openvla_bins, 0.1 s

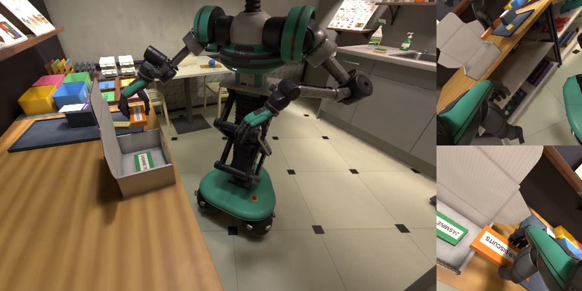R -314 -124 787, -1 81 58, -93 21 -30, 51, tips 15 14 124, 21 79 125, 4 80 125, -13 80 121, -28 77 109. L 130 -29 792, 0 83 56, 100 -4 6, 73, tips 15 -3 125, 21 -90 126, 4 -90 126, -13 -91 122, -27 -92 108. Base. Camera 1291, 0 -82 -57

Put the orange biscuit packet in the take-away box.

137 140 111 128 128 128 96 128 128 128 128 128 128 128 128 128 128 128 128 128 128 128 128 128 128 128 128 128 193 128 128 128 128 128 128 128 128 128 128 128 128 128 128 128 128 128 128
